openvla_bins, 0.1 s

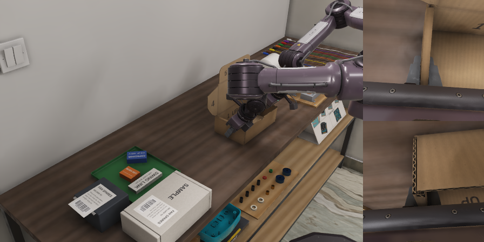R 338 -44 1570, -37 55 75, -68 39 -62, 9. L 187 47 1430, -36 56 75, 67 -40 62, 9. Base. Camera 823, -1 -85 -53

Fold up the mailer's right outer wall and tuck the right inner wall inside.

126 124 126 126 129 126 18 127 124 127 126 130 125 18 128 128 128
